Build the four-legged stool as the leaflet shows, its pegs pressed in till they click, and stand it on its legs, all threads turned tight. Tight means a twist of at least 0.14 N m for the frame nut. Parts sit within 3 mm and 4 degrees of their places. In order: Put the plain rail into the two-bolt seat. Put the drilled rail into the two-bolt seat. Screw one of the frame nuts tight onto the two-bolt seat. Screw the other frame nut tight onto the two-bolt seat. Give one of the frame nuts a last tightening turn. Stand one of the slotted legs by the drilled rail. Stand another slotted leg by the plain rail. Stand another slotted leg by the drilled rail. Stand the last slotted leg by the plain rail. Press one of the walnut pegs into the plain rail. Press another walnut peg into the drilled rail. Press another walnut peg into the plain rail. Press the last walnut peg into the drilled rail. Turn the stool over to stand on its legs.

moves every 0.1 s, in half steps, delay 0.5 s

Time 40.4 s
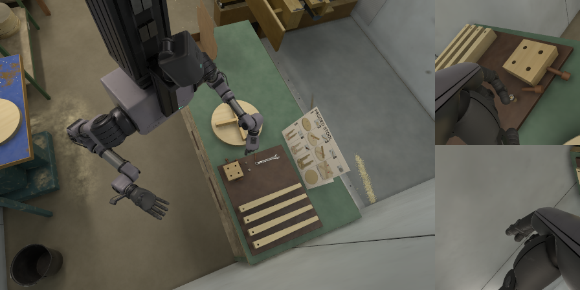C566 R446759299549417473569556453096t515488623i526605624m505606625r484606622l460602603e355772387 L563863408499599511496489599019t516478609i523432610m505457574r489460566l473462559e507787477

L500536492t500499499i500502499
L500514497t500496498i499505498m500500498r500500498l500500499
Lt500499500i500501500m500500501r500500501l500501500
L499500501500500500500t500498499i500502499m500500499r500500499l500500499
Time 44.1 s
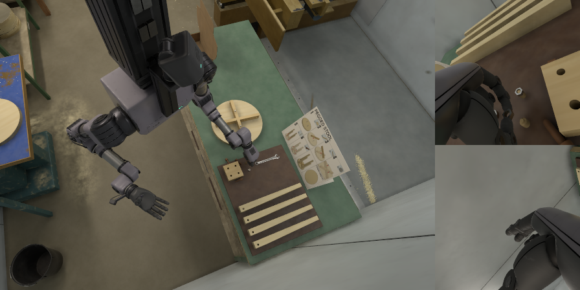C566 R446759299549417473569556453096t515488623i526605624m505606625r484606622l460602603e354772386 L566874393499600500433499574000t514465607i522444609m505456564r488459557l473461553e491797455

L534480512504438501500
L532480513504436499500
L531482515504436496500
L531482515504438496500
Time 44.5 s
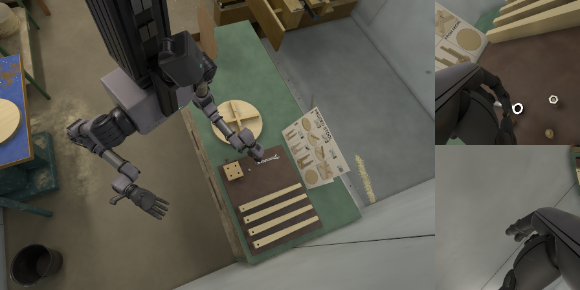C566 R446759299549417473569556453096t515488623i526605624m505606625r484606622l460602603e354772386 L574869396493600501407493536001t514465607i522444609m505455562r488458556l472460551e492797453

L531482515504436496500
L530480513504436496500
L527482513504436496500t503493497i499508495
L525484512506442494500
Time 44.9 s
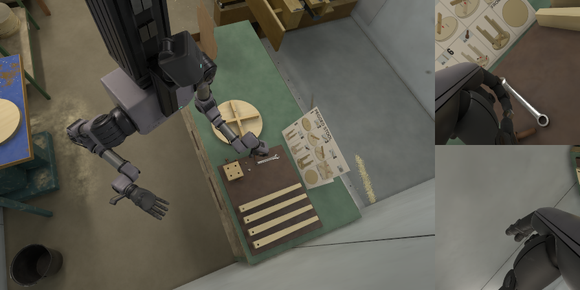C566 R446759299549417473569556453096t515488623i526605624m505606625r484606622l460602603e354772386 L582864399493600499401493488001t514465607i522444609m505455562r488457556l472460550e496798447

L515488507504464496500
L504496501
hold
hold
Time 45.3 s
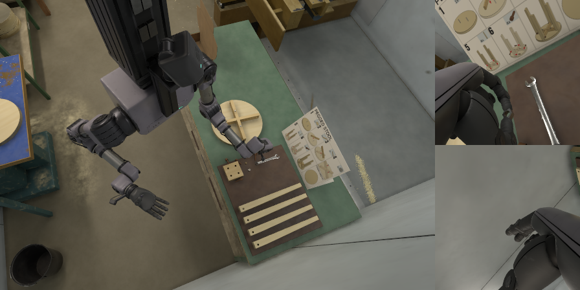C566 R446759299549417473569556453096t515488623i526605624m505606625r484606622l460602603e355772386 L588860403497600498418496443001t514465607i522444609m505455562r488457556l472460550e502798438

B499500501
B493501509
B483503523
B472504540
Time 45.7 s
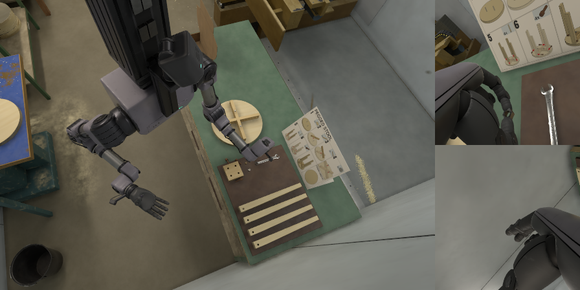C566 R446759299549417473569556453096t515488623i526605624m505606625r484606622l460602603e355772386 L591858404500600500433500426001t515465608i522444609m505455562r488457556l472460550e508798433

B462504553
B456505562
B453505566
B453505565
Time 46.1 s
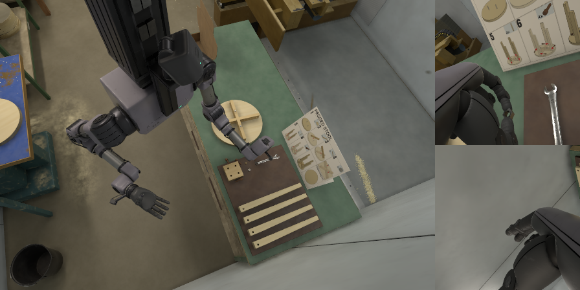C566 R447759301549417474569556455096t515488623i526605624m505606625r484606622l460602603e354772386 L590858408500600500434500425001t515465608i522444609m505455562r488457556l472460550e507798434

B455505563
B464504551
B473503540
B484502524
